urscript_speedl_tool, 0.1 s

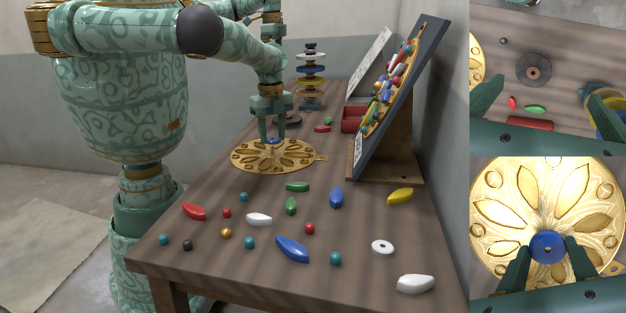R 81 333 863, 0 100 -1, 93 0 36, 46. L 122 167 1165, 1 100 0, 40 0 92, 110. Base. Camera 388, -3 41 91, 100 8 0

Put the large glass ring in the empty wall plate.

speedl(in_tool([0.003, -0.009, 0.006, 0.00, 0.00, 0.00]), a=5) # right
rq_move(161) # right
speedl(in_tool([0.000, 0.000, 0.000, 0.00, 0.00, 0.00]), a=5) # left
rq_move(0) # left
set_base([0.000, 0.000, 0.00])
